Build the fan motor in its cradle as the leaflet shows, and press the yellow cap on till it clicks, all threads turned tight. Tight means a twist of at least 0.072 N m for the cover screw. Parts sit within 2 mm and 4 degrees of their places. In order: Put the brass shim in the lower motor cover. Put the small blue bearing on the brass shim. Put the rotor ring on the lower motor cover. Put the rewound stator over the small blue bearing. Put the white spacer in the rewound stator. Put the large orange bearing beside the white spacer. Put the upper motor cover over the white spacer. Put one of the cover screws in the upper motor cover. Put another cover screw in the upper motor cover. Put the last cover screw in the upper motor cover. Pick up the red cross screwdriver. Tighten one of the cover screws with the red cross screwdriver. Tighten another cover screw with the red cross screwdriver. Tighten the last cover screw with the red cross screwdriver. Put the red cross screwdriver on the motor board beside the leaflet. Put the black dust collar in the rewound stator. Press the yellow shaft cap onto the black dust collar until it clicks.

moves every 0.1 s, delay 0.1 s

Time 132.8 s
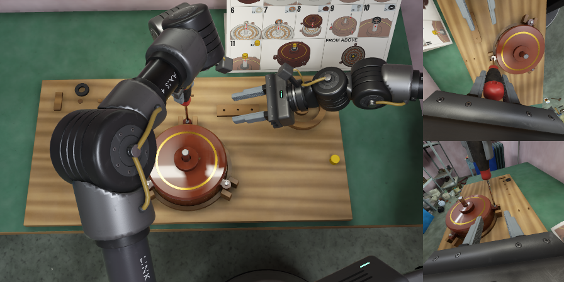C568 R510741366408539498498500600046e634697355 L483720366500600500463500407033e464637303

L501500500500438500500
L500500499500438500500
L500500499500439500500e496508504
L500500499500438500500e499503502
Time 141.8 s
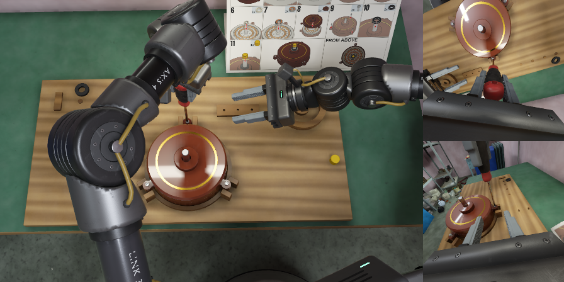C568 R510741366408539498498500600046e634697355 L483721366500600500416500554033e460644307

L500500499500559500500
L501500499500562500500
L501500499500562501500e504497499
L501500499500562501500
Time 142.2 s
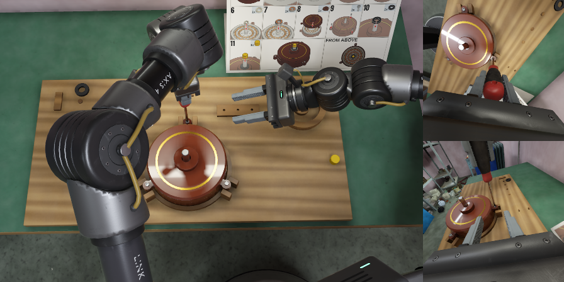C568 R510741366408539498498500600046e634697355 L483722366501600501481499598033e462640305

L501500500499562500500e502500501
L500500499499561500500e501501502
L500500499500562500500e500502502
L500500499500562500500e499502501
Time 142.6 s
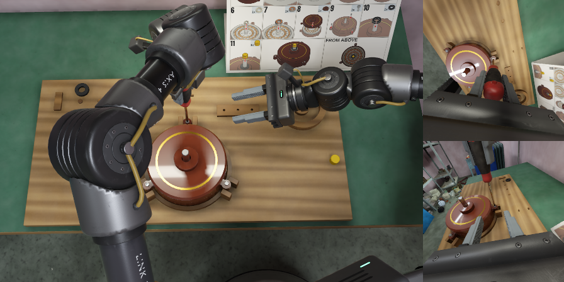C568 R510741366408539498498500600046e634697355 L483722366500600500563500578033e463640305

L500500499499561500500e501501501
L500500499499562500500e502500501
L500500499499562500500e501500500
L500500499500561500500e501500500
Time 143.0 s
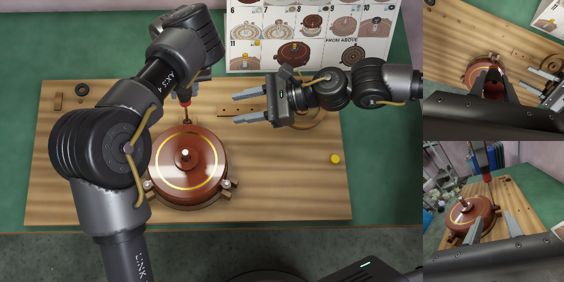C568 R510741366408539498498500600046e634697355 L483722366500600500600500502033e462640305

L500500499499562500500e501501500
L500500500499562500500e501501500
L500500500499562500500e501500500
L500500499500562500500e500500500
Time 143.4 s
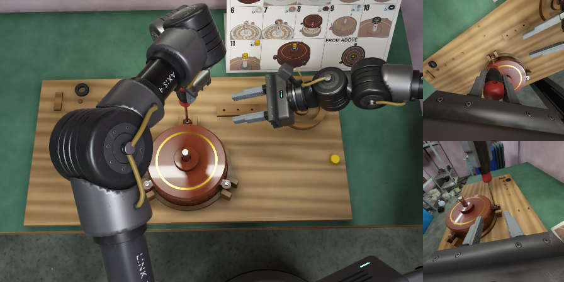C568 R510741366408539498498500600046e634697355 L483722366500600500567500426033e463640305

L500500499500563500500e499500500
L500501500500562500500e500500500
L500501500499561500500
L500501500499558500500
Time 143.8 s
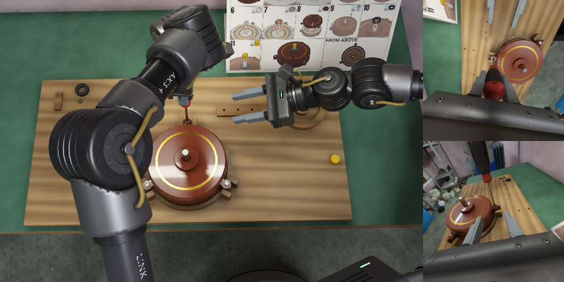C568 R510741366408539498498500600046e634697355 L483722366499600500486500401033e463640305

L500501500499538500500
hold
hold
hold
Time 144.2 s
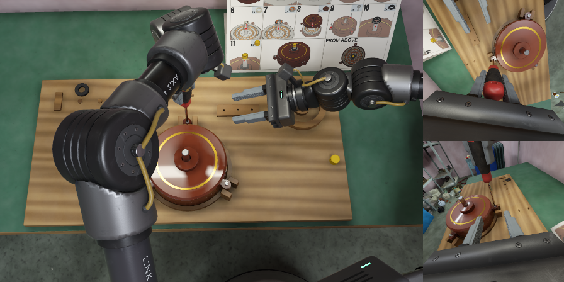C568 R510741366408539498498500600046e634697355 L483722366499600500444500417033e465637304

L500496499
L500493499500496500500
L500493499500478500500
L500496500500457500500
L500499500500445500500
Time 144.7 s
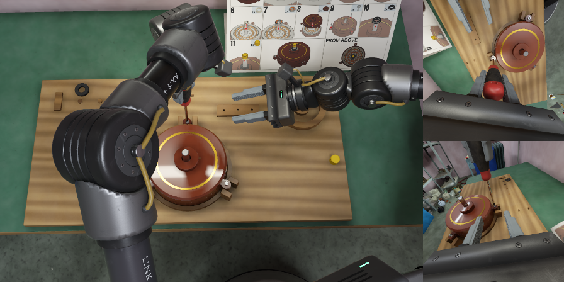C568 R510741366408539498498500600046e634697355 L483720366499600500454500411033e465637303

L500500500500443500500
L500500500500443500500
L500500499500443500500
L500500499500443500500e496506503
